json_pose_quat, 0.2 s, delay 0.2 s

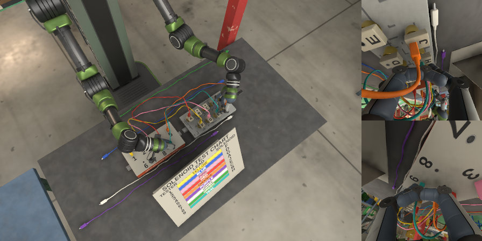R 751 -97 896, 2 51 -86, -79 -52 -33, 0, tips 0 -14 146, 12 -21 98, -12 6 142. L 748 213 902, 7 -47 -88, 93 -30 23, 1, tips 0 20 145, 12 22 98, -12 -18 145. Base. Camera 1035 -244 1979, -30 23 -93, 58 81 1
{"right": {"position": [0.751, -0.097, 0.896], "rotation": [0.244, -0.865, 0.426, 0.106], "gripper": 0.000, "thumb": [0.000, -0.014, 0.146], "index": [0.012, -0.021, 0.098], "middle": [-0.012, 0.006, 0.142]}, "left": {"position": [0.748, 0.213, 0.902], "rotation": [0.218, 0.800, 0.549, -0.108], "gripper": 0.001, "thumb": [0.000, 0.020, 0.145], "index": [0.012, 0.022, 0.098], "middle": [-0.012, -0.018, 0.145]}, "base": [0.000, 0.000, 0.000]}

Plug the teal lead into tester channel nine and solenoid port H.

{"right": {"position": [0.750, -0.096, 0.892], "rotation": [0.242, -0.865, 0.426, 0.107], "gripper": 0.004, "thumb": [0.000, -0.025, 0.145], "middle": [-0.012, 0.014, 0.140]}, "left": {"position": [0.748, 0.213, 0.901], "gripper": 0.000, "index": [0.012, 0.021, 0.097], "middle": [-0.012, -0.018, 0.147]}}
